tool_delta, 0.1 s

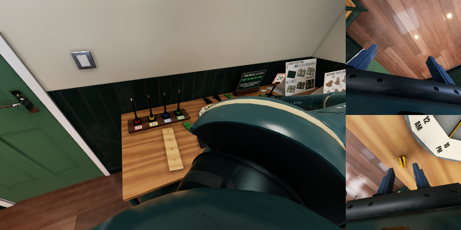R 459 497 432, -1 100 1, 10 -1 99, 40. L -473 286 -277, -1 100 0, -50 0 -86, 110. Base. Head -53 40. Camera 571, 0 64 77, 100 0 0

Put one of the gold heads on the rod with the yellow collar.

R501500507500500500491 L500500500
